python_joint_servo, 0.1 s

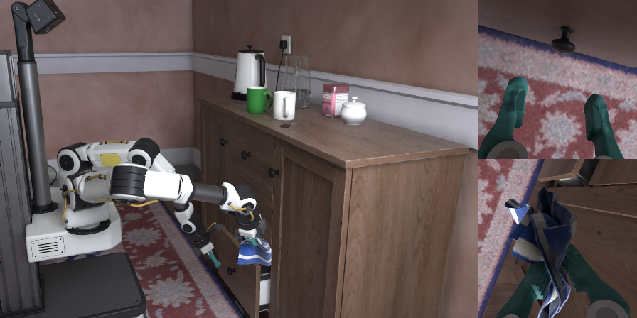R joints 76 68 70 91 -43 49 40, 525 -345 493, 36 35 -87, 61 61 50, 3. L joints -41 74 -18 88 -1 -4 41, 517 0 254, 46 0 -89, 1 -100 0, 56. Torso joints 200. Camera -12 -1481 1109, 38 88 -28, 92 -39 1
right.servo_j([1.332, 1.187, 1.229, 1.589, -0.757, 0.861, 0.702])
right.gripper.move(0.003)
left.servo_j([-0.715, 1.297, -0.312, 1.535, -0.019, -0.064, 0.715])
left.gripper.move(0.056)
torso.move(0.200)

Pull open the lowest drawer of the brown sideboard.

right.servo_j([1.331, 1.188, 1.229, 1.588, -0.757, 0.862, 0.701])
right.gripper.move(0.000)
left.servo_j([-0.753, 1.369, -0.350, 1.494, 0.022, -0.110, 0.738])
